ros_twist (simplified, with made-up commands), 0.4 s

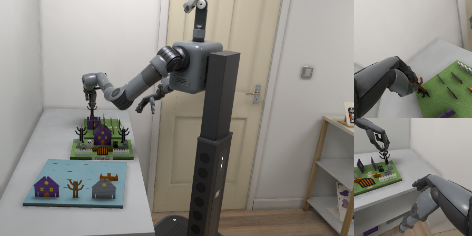R 431 -110 78, -10 52 -85, 99 2 -10, 96, tips 17 -13 122, 29 106 123, 6 107 125, -18 107 121. L 639 143 119, 5 -8 -100, -70 71 -9, 3, tips 16 -37 123, 24 -57 126, 6 -57 125, -14 -43 56. Base. Camera -810 1639 764, 47 -82 -32, -85 -52 9

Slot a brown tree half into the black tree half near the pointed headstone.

right_twist: {linear: {x: 0.000, y: 0.000, z: 0.000}, angular: {x: 0.00, y: 0.00, z: 0.00}}
right_gripper: {position: 0.096}
right_thumb: {thumb_x: 0.000, thumb_y: 0.000, thumb_z: 0.000}
right_index: {index_x: 0.000, index_y: 0.000, index_z: 0.000}
right_middle: {middle_x: 0.000, middle_y: 0.000, middle_z: 0.000}
right_ring: {ring_x: 0.000, ring_y: 0.000, ring_z: 0.000}
left_twist: {linear: {x: 0.000, y: -0.001, z: 0.058}, angular: {x: 0.00, y: 0.00, z: 0.00}}
left_gripper: {position: 0.021}
left_thumb: {thumb_x: 0.000, thumb_y: 0.019, thumb_z: 0.000}
left_index: {index_x: 0.003, index_y: -0.023, index_z: -0.003}
left_middle: {middle_x: 0.000, middle_y: -0.018, middle_z: 0.000}
left_ring: {ring_x: 0.000, ring_y: 0.007, ring_z: 0.022}
cmd_vel: {linear: {x: 0.000, y: 0.000}, angular: {z: 0.000}}
